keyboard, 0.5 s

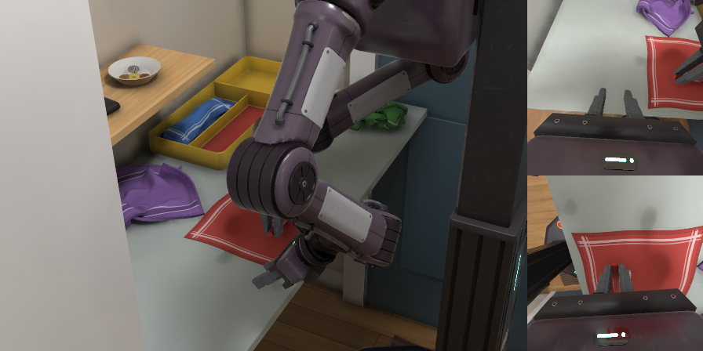R -13 953 1243, 0 100 0, -88 0 48, 13. L -26 925 1073, -62 71 34, 48 0 88, 33. Base. Camera 995, -2 55 83, 100 3 0

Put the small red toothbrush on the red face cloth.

R> f22 x4
